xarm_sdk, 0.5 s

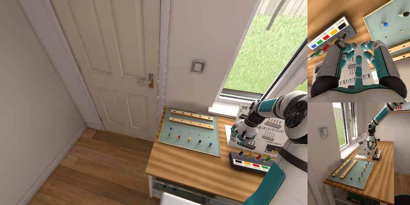R 563 -146 164, 0 -1 -100, 99 15 0, 28, tips 0 -22 147, 21 -7 146, 13 18 147, -13 18 147, -21 -7 147. Base. Camera 22 209 845, 70 21 -68, 28 -96 0
arm.set_servo_cartesian([563.3, -146.4, 164.1, -179.9, 0.3, 98.6])
arm.set_gripper_position(151)
arm.move_thumb(0.0, -21.8, 146.8)
arm.move_index(21.3, -6.6, 146.3)
arm.move_middle(13.0, 18.0, 146.6)
arm.move_ring(-12.8, 18.0, 146.6)
arm.move_little(-20.9, -6.6, 146.7)
base.move(0.0, 0.0, 0.0)

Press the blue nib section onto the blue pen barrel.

arm.set_servo_cartesian([585.9, -24.6, 159.4, -180.0, 0.0, 98.7])
arm.move_thumb(0.0, -22.4, 146.4)
arm.move_index(21.4, -6.6, 146.2)
arm.move_middle(13.0, 17.8, 146.6)
arm.move_ring(-12.8, 17.8, 146.7)
arm.move_little(-20.8, -6.5, 146.7)
base.move(0.1, 0.0, 0.0)
